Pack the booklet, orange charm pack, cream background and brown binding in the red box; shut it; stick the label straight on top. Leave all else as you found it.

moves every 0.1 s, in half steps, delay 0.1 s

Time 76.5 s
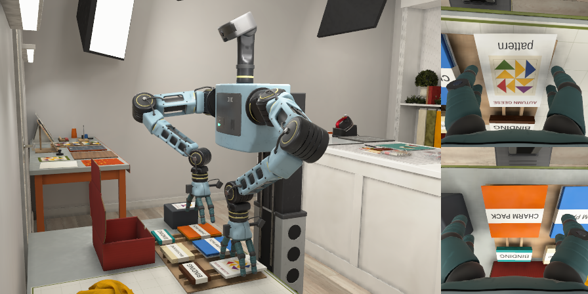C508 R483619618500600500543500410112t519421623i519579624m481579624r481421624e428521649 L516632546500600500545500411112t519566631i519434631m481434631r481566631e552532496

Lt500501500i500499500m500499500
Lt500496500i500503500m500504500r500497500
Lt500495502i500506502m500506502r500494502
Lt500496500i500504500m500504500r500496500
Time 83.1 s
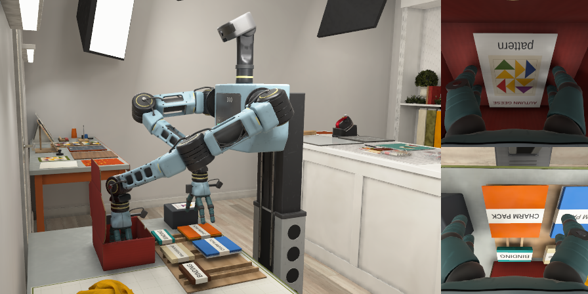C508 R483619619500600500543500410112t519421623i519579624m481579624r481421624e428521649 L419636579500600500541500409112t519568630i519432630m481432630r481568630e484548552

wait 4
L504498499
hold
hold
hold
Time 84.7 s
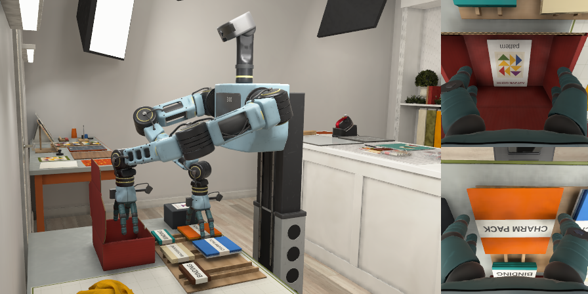C508 R483632619500600500543500410112t519425626i519574627m481574627r481427627e430535653 L428611575499600500541500409112t519575626i519425626m481425626r481575626e487537530

Rt500506504i500495503m500495503r500505503 L615494432
Rt500508504i500499500m500499500r500510504 L617502431501496498500e581492407
R502500501t500501500i500495502m500495502r500504502 L617506431e587488415
R502496501t500505501i500489504m500489504r500509503 L617508433e593488423
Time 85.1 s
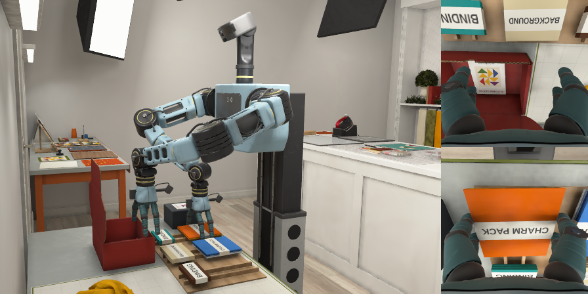C508 R483632619500600500543500410112t519431629i519573627m481573627r481431629e430536653 L447611563499600500543501410112t519575626i519424626m481425626r481575626e501535512

R500478500t500507502i500481507m500481507r500513504e495496515 L617514433e596490433
R496458499t500508503e491490529 L614522434499498497500e599490442
R480436489i500485505m500485505e486470531 L609528437
R463422477i500487504m500487504r500514504 L600532445
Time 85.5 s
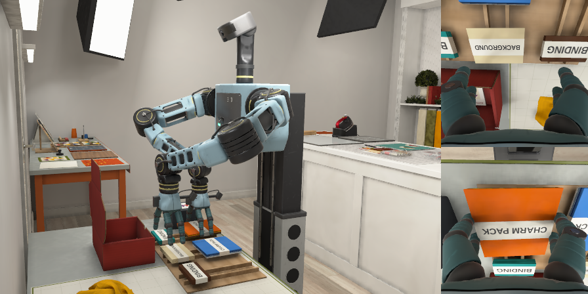C508 R482626618500600500543500410112t519431629i519568629m481568629r481431629e428534657 L467614551499600500544500410112t519575626i519424626m481425626r481575626e519533501

R442418464m500488504 L578528456
R425422454 L556524470
R412436446 L530512485
R404454439 L515506494
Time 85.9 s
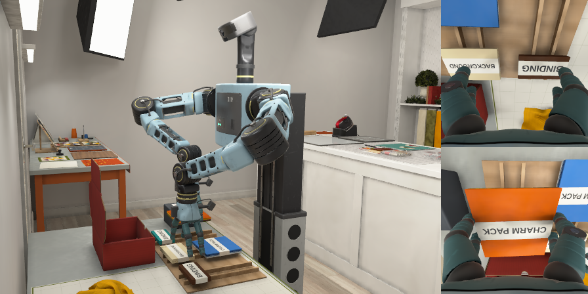C508 R468611609500600500543500410112t519432629i519568629m481568630r481432629e425522661 L479619544499600500544500410112t519575626i519424626m481425626r481575626e530533497

R399472435
R396488432e501480485
R395496430
R395500430
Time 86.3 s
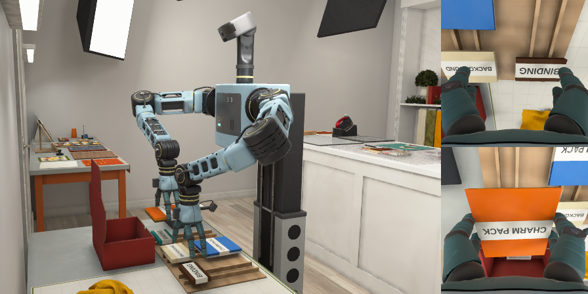C508 R449609596501600500543500410112t519432629i519568629m481568630r481432629e425518659 L479619544500600500544500410112t519575626i519424626m481425626r481575626e530533497

R393500433
R394502438499502502500
R397502443
R405504450499504502500e512518458
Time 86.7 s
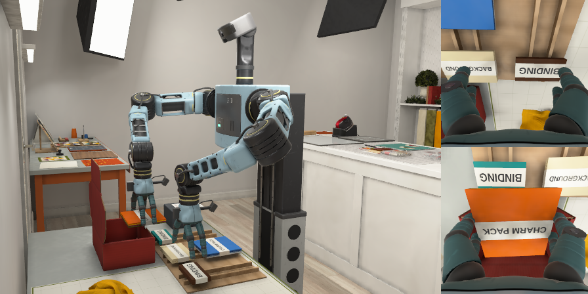C508 R430610584501600501542500409112t519432629i519568629m481568630r481433629e426521654 L479619544500600500544500410112t519575626i519424626m481425626r481575626e530533497

R425504460
R447502474
R473502487
hold
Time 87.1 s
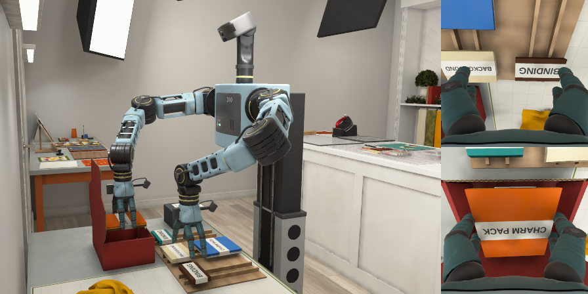C508 R421610580501600501541500409112t519432629i519568629m481568630r481432629e428523649 L479619544500600500544500410112t519575626i519424626m481425626r481575626e530533497

hold
hold
R501498503
hold
L499500502
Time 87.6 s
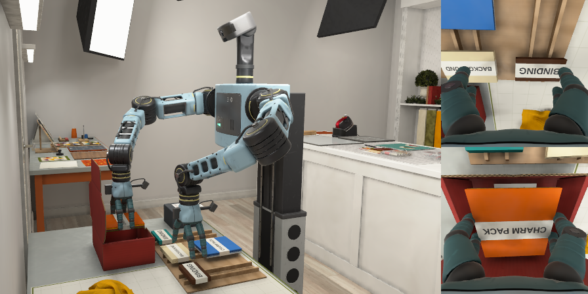C508 R421611580500600500541500409112t519432629i519568629m481568630r481433629e428523649 L479619544500600500544500410112t519575626i519424626m481425626r481575626e530533497

L499500504
hold
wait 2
R497522503
R492546504
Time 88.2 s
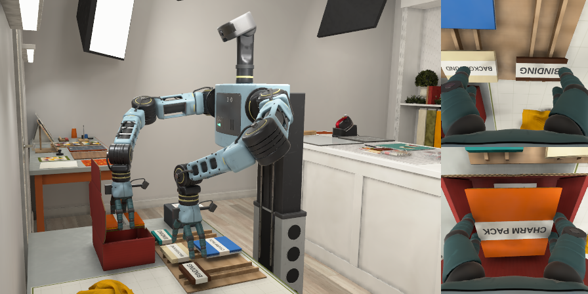C508 R420611580500600500541500409112t519432629i519568629m481568630r481433629e428524648 L479619544500600500544500410112t519575626i519424626m481425626r481575626e530533497

R492576504
R497590503t500507502i500490503m500489503r500513504
R499586502e523552476
R500568500e522540478
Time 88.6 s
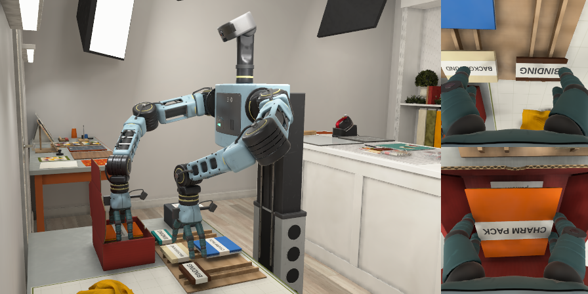C508 R419624580501600501541500409112t519433629i519568629m481568629r481433629e431533645 L479619544500600500544500410112t519575626i519424626m481425626r481575626e530533497

R497550501e519530481
R496536501t500505502i500491503m500491503r500510503
R497520501t500501500i500497501m500497501r500503501
R499508502t500499500i500501500m500501500r500499500
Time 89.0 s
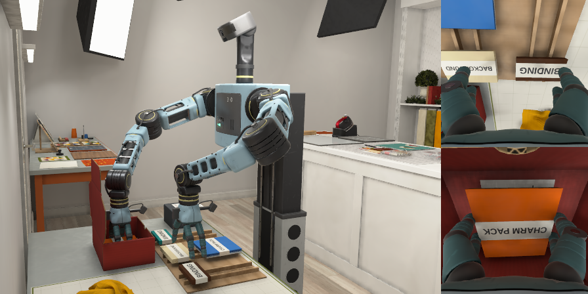C508 R418633579500600501541500409112t519433629i519569629m481568629r481433629e434537642 L479619544500600500544500410112t519575626i519424626m481425626r481575626e530533497

Rt500497500i500503500m500503500r500497500
Rt500495499i500504499m500504499r500495499
Rt500488493i500511493m500511493r500488493
Rr500490493
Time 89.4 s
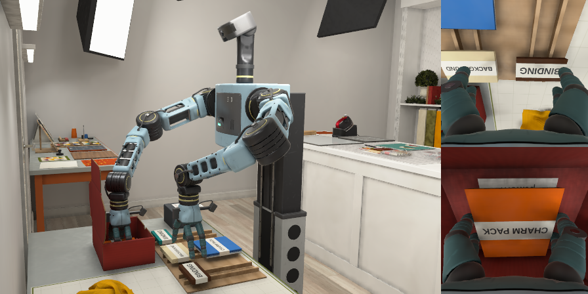C508 R418634579500600500541500409112t519428628i519573628m481573628r481428628e434538642 L479619545500600500544500410112t519575626i519424626m481425626r481575626e530533497

Rt500494496i500505496m500505496r500494496
Rt500500499i500500499m500500499
Rt500502501i500498501m500498501r500501500
hold
hold
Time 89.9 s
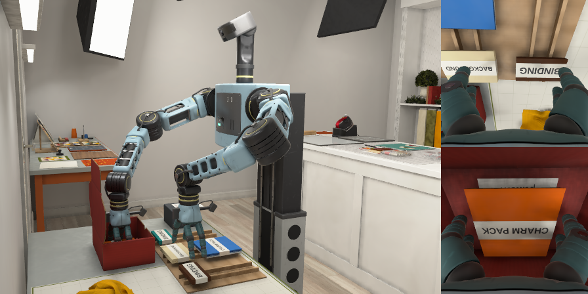C508 R418634579500600500541500409112t519421623i519579623m481579623r481421623e434538642 L479619544500600500544500410112t519575626i519424626m481425626r481575626e530533497

R501474503 L491504520
R503446503 L482510541
R503410503 L472516565
R504388508t500506504i500494504m500494504r500505504 L466520579500500500500
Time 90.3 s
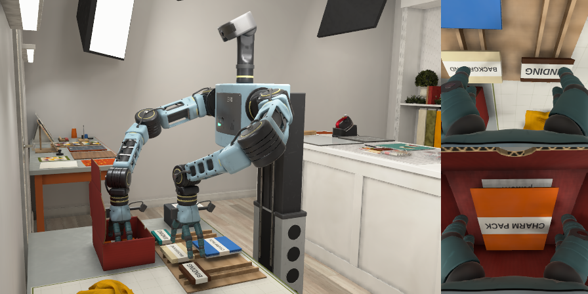C508 R419624579500600500541500409112t519422624i519578624m481578623r481422623e431533645 L475621552500600500544500410112t519575626i519424626m481425626r481575626e524536500

R495384528497498501500t500512507i500488507m500488507r500511507e467424555 L461522586
R487394553493492502500t500512507i500488507m500488507r500511507e469426576 L464522585e426532547
R477416583484476510500t500512504i500488505m500489505r500512505e471432615 L471528570
R474436605474458515500t500511501i500489502m500490502r500512502 L479534550t500499501i500502501m500502501r500499501
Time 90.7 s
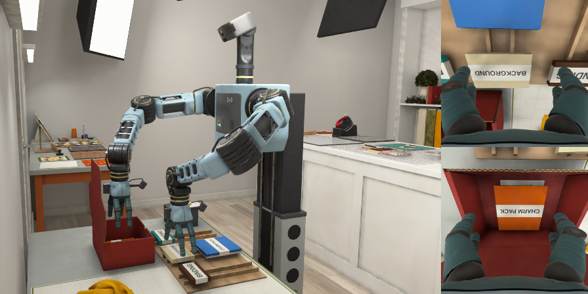C508 R416607587497600495546497411112t519434631i519567630m481567630r481432630e425519658 L469625564500600500544499410112t519575626i519424626m481425626r481575626e511542508

R476450618466446520500t500513500i500489501m500488501r500511501 L491538529t500496502i500507503m500507503r500494503
R477454621462442521500t500512500i500488500m500487500r500513500 L498536512t500495503i500506503r500495503
R478454619462440521500t500513500i500488500m500488500r500513500 L501524504t500495503i500505503m500505503r500494503
R475456614463442524500t500513500i500488500m500488500r500512500 Lt500491504i500508504m500508504r500495503
